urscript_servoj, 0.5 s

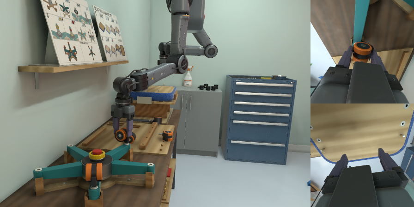R joints -43 16 -2 141 58 -102 -45, 170 -330 312, 0 0 -100, 0 -100 0, 94. L joints -3 -1 56 84 -14 -81 29, 248 547 130, 0 0 -100, 95 -33 0, 57. Torso joints 660. Base. Camera -34 1600 474, 13 -97 -19, -99 -14 3
servoj([-0.7583, 0.2800, -0.0392, 2.4625, 1.0205, -1.7765, -0.7876]) # right
rq_move(0) # right
servoj([-0.0551, -0.0202, 0.9785, 1.4684, -0.2409, -1.4124, 0.4977]) # left
rq_move(100) # left
set_torso([0.660])
set_base([0.000, 0.000, 0.0000])

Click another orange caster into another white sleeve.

servoj([-0.0439, -0.0228, 0.9773, 1.4642, -0.1650, -1.4120, 0.5715]) # left
rq_move(127) # left
